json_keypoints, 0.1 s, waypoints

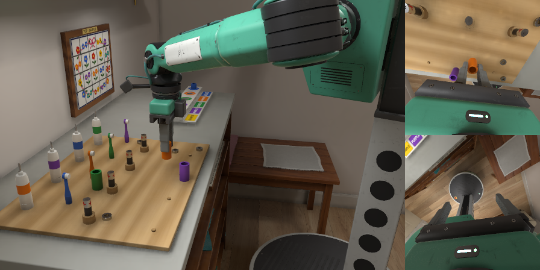R 302 -157 337, 0 0 -100, 0 -100 0, 110. L 339 521 78, 0 1 -100, 37 -93 -1, 23. Base. Camera -154 1152 426, 49 -79 -38, -85 -53 2
{"right": {"points": [302.1, -156.3, 456.6, 301.9, -91.5, 336.5, 301.9, -221.5, 336.8]}, "left": {"points": [339.0, 520.5, 197.7, 347.3, 501.6, 77.6, 331.3, 541.1, 77.8]}, "base": [0.0, 0.0, 0.000]}

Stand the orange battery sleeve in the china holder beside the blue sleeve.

{"right": {"points": [302.0, -156.4, 456.6, 301.8, -91.5, 336.5, 301.8, -221.5, 336.7]}, "left": {"points": [383.7, 430.2, 235.2, 391.1, 412.7, 115.3, 377.1, 446.5, 115.1]}, "base": [0.0, -0.2, 0.000]}
